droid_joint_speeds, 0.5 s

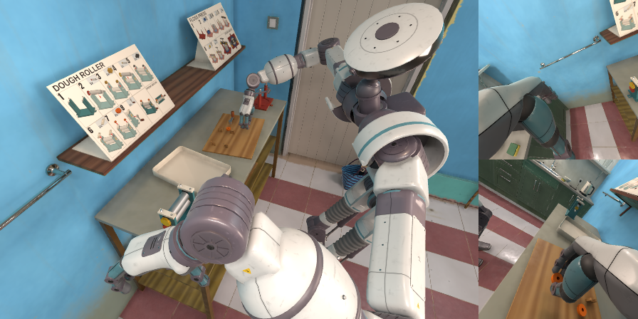R joints 118 96 -117 107 119 -52 -69, 483 -529 899, -1 -1 -100, 45 89 -1, 20, tips 22 36 153, 34 76 154, 9 77 154. L joints 75 67 -10 99 69 -100 13, 657 565 1294, 0 0 -100, -100 0 0, 119, tips 21 14 152, 30 -130 154, 6 -130 154. Torso joints 488. Base. Camera 516 785 1796, 1 -75 -67, -100 -1 0

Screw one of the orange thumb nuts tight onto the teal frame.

[-0.08, -0.31, 0.15, 0.20, -0.26, 0.22, 0.64, 0.96, 0.000, 0.002, 0.000, 0.000, 0.000, 0.000, 0.000, 0.000, 0.000, 0.00, 0.00, 0.00, 0.00, 0.00, 0.00, 0.00, 0.00, 0.000, 0.000, 0.000, 0.000, 0.000, 0.000, 0.000, 0.000, 0.000, 0.000, 0.000, 0.000, 0.000]
